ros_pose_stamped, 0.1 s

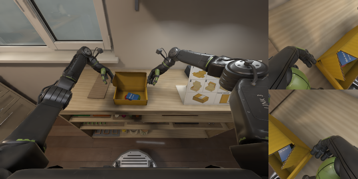R 549 -120 971, -65 36 -67, 76 36 -54, 50, tips 15 15 125, 21 80 125, 4 79 125, -13 80 121, -28 82 109. L 560 175 969, -66 -33 -67, -74 41 53, 57, tips 15 -10 124, 24 -83 125, 6 -82 125, -10 -40 66, -21 -39 60. Base. Head 0 49. Camera 104 1 1408, 66 0 -75, 0 -100 0
right_pose: {position: {x: 0.5487, y: -0.1200, z: 0.9711}, orientation: {x: -0.563, y: -0.721, z: 0.065, w: 0.399}}
right_gripper: {position: 0.0497}
right_thumb: {thumb_x: 0.0153, thumb_y: 0.0147, thumb_z: 0.1247}
right_index: {index_x: 0.0212, index_y: 0.0797, index_z: 0.1251}
right_middle: {middle_x: 0.0042, middle_y: 0.0791, middle_z: 0.1248}
right_ring: {ring_x: -0.0128, ring_y: 0.0800, ring_z: 0.1215}
right_little: {little_x: -0.0278, little_y: 0.0822, little_z: 0.1093}
left_pose: {position: {x: 0.5604, y: 0.1748, z: 0.9691}, orientation: {x: 0.541, y: -0.737, z: -0.070, w: 0.399}}
left_gripper: {position: 0.0571}
left_thumb: {thumb_x: 0.0148, thumb_y: -0.0105, thumb_z: 0.1244}
left_index: {index_x: 0.0237, index_y: -0.0829, index_z: 0.1254}
left_middle: {middle_x: 0.0065, middle_y: -0.0822, middle_z: 0.1253}
left_ring: {ring_x: -0.0097, ring_y: -0.0403, ring_z: 0.0659}
left_little: {little_x: -0.0214, little_y: -0.0388, little_z: 0.0599}
base: {forward: 0.0000, left: 0.0000, turn_left: 0.000}
head: {pan: -0.001, tilt: 0.848}

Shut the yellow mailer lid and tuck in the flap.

right_pose: {position: {x: 0.5580, y: -0.1109, z: 0.9626}, orientation: {x: -0.565, y: -0.721, z: 0.064, w: 0.397}}
right_gripper: {position: 0.0496}
right_thumb: {thumb_x: 0.0154, thumb_y: 0.0151, thumb_z: 0.1247}
right_middle: {middle_x: 0.0042, middle_y: 0.0795, middle_z: 0.1248}
right_ring: {ring_x: -0.0123, ring_y: 0.0795, ring_z: 0.1221}
right_little: {little_x: -0.0278, little_y: 0.0826, little_z: 0.1092}
left_pose: {position: {x: 0.5725, y: 0.1618, z: 0.9602}, orientation: {x: 0.544, y: -0.737, z: -0.069, w: 0.395}}
left_gripper: {position: 0.0573}
left_thumb: {thumb_x: 0.0149, thumb_y: -0.0107, thumb_z: 0.1244}
left_index: {index_x: 0.0237, index_y: -0.0832, index_z: 0.1254}
left_middle: {middle_x: 0.0064, middle_y: -0.0814, middle_z: 0.1253}
left_ring: {ring_x: -0.0098, ring_y: -0.0404, ring_z: 0.0657}
left_little: {little_x: -0.0212, little_y: -0.0387, little_z: 0.0594}
base: {forward: -0.0001, left: -0.0001, turn_left: 0.000}
